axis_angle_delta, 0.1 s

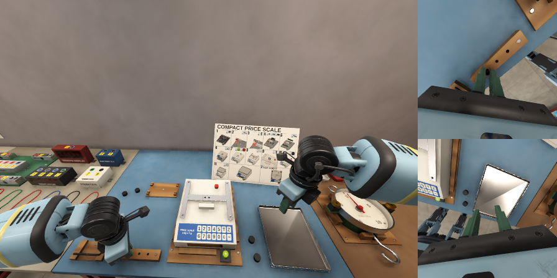R 379 -237 185, 1 0 -100, 51 -86 0, 33. L 293 273 42, -1 0 -100, -86 -50 1, 10. Base. Camera 116 3 602, 84 3 -55, 3 -100 0

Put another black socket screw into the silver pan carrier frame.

right position: 0.0 0.0 0.0; gripper: 3.3
left position: 0.0 0.0 0.0; gripper: 0.0
base: 0.0 0.0 0.0
